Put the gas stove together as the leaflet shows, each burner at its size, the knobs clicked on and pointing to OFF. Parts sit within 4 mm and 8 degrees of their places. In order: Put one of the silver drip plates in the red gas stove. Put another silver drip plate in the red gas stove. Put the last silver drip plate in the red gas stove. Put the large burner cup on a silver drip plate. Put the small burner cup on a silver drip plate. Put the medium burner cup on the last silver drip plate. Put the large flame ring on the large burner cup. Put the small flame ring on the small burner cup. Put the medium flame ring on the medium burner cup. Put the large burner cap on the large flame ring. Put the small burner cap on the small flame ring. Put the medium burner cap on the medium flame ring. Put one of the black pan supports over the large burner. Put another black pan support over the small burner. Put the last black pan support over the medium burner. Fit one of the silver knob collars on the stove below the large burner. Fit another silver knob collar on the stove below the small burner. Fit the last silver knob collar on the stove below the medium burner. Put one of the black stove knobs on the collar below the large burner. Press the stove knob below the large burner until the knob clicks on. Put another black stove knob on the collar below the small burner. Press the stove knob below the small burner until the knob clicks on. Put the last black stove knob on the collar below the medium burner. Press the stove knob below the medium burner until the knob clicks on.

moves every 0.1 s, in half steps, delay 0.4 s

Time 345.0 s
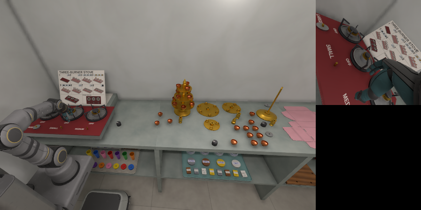C537 R336656432501600501469499595058t512504604i518575605m504574605e355588333

B500472500
B500467500
B500463501
B500459501
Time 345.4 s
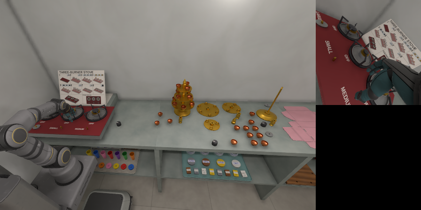C537 R343656432501600501469499595058t512504604i518575605m504574605e361588332

B500456500
B500452500
B500449500
B500445501
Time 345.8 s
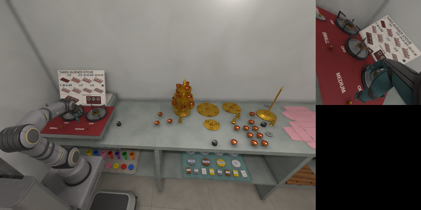C537 R356656430501600501469499595058t512504604i518575605m504574605e375588331

B500442501
B500440500
B500437500
B500434501
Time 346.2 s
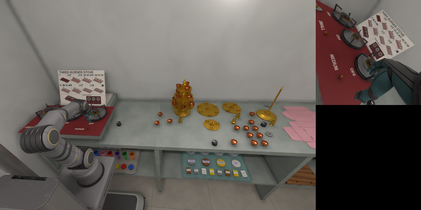C537 R377656429501600501468499595058t512504604i518575605m504574605e395588329

B500432501
B500430500
B500429500
B500427501
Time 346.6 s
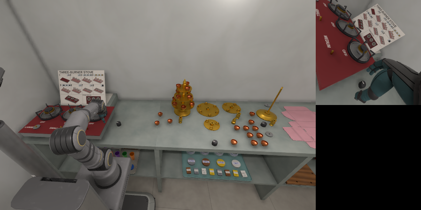C537 R402656426501600501468499595058t512504604i518575605m504574605e421588327

B500426501
B500425500
B500424500
B500424501
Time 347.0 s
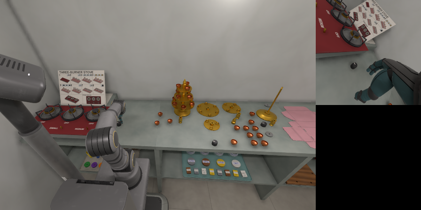C537 R432656424501600501468499595058t512504604i518575605m504574605e451588325

B500424501
B500424501
B500424500
B500425500
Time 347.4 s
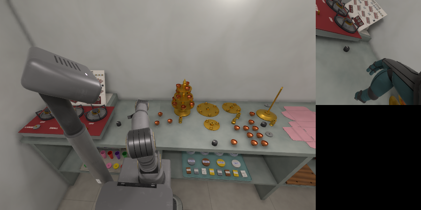C537 R464656421501600501468499595058t512504604i518575605m504574605e483588322

B500426500
B500427501
B500428501
B500430501
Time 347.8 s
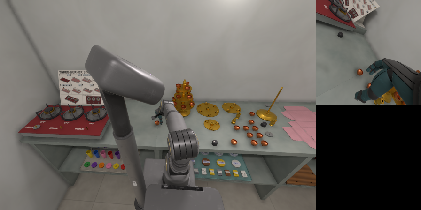C537 R497656418501600501468499595058t512504604i518575605m504574605e516588319

B500433500
B500435500
B500437501
B501439501
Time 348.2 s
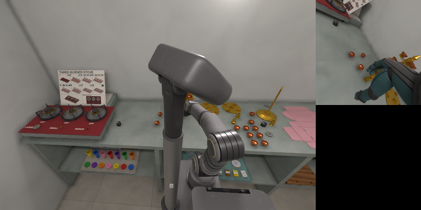C537 R528656415501600501468499595058t512504604i518575605m504574605e548588317

B500442500
B500446500
B500449500
B500452501
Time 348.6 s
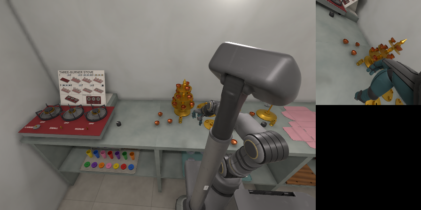C537 R556656413501600501468499595058t512504604i518575605m504574605e576588314

R500500503 B500456501
B500460500
B500464500
B500468500
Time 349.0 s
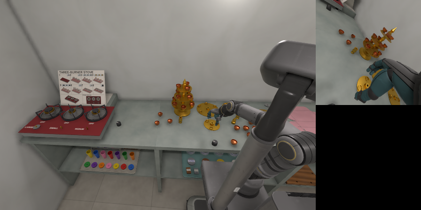C537 R580656411501600501467499595058t512504604i518575605m504574605e600588312

B500472500
B500476500
B500481500
B500485500
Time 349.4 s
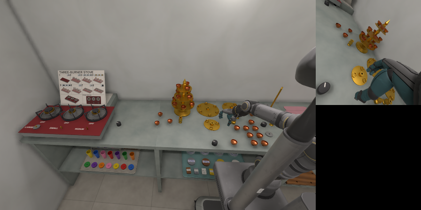C537 R599656410500600501467499595058t512504604i518575605m504574605e621588311

B500489500
B500494500
hold
hold
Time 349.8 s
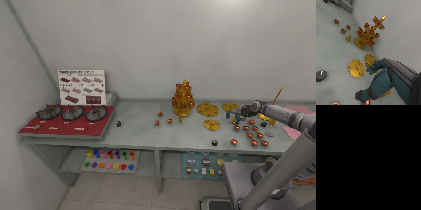C537 R608656409500600501467499595058t512504604i518575605m504574605e628588310

hold
hold
hold
R506502505
